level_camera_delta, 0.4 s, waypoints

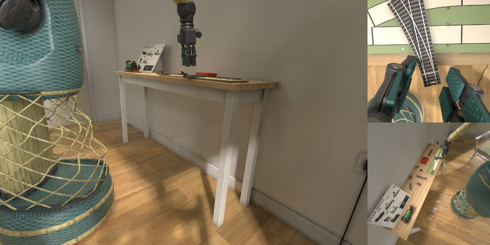R 26 -30 955, 10 99 13, 36 8 -93, 44. Base. Camera 855, 1 29 96, 100 -4 0

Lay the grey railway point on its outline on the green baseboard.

R501508502483442507500 B500500500
